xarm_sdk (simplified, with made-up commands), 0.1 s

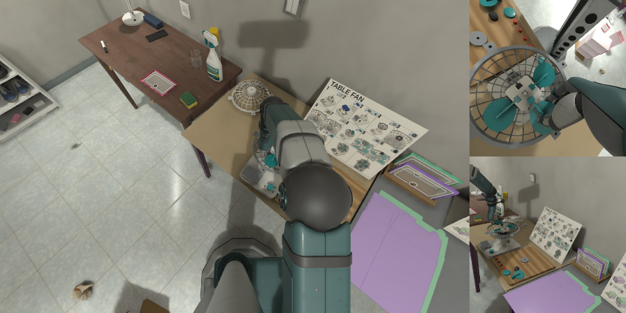R 84 637 189, 27 55 -79, -36 -70 -62, 6, tips 15 34 124, 21 58 124, 4 51 125. Base. Head 90 65. Camera -60 234 884, 0 42 -91, 100 0 0
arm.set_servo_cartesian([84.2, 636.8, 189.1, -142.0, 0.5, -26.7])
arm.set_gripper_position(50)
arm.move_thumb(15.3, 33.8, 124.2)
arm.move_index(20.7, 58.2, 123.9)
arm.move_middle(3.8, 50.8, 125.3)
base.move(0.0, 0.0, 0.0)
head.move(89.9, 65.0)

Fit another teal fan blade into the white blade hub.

arm.set_servo_cartesian([84.1, 636.3, 186.0, -141.2, 0.9, -26.2])
arm.set_gripper_position(0)
arm.move_thumb(15.9, 43.6, 121.3)
arm.move_index(20.6, 54.9, 122.9)
arm.move_middle(4.6, 45.5, 122.7)
